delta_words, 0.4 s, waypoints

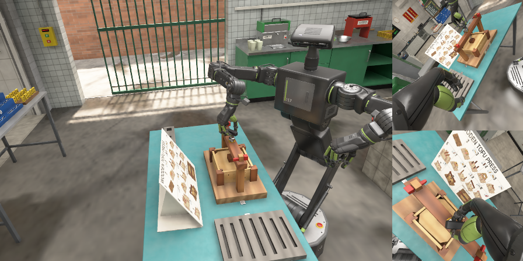R 134 643 1097, 32 94 12, -88 34 -33, 20, tips 14 25 124, 24 56 125, 7 64 125, -10 40 61, -21 39 55. L 472 593 752, -1 100 0, 92 0 -39, 19, tips 15 -30 125, 24 -64 126, 6 -64 125, -10 -41 66, -22 -39 59. Base. Camera 903, -3 49 87, 100 6 0

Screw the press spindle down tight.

R away 2 cw 32 close 15t500503499i500498499m500498499r500500499l500500499 L right 0 open 1t500501500m500499500r500500500l500500500 B500500501
